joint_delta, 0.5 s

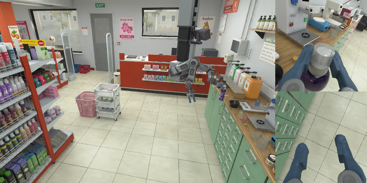R joints 131 -9 22 144 35 36 -131, 312 -199 141, 52 -14 -84, -26 -97 0, 46. L joints 50 69 92 125 -34 27 57, 457 191 243, 93 -36 -9, -36 -93 0, 24. Torso joints 593. Base. Camera 1104 -1629 934, -70 59 -41, 64 77 0

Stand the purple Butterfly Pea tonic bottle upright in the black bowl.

R500504497501498504496500 L500497500500499502500491 B499532533
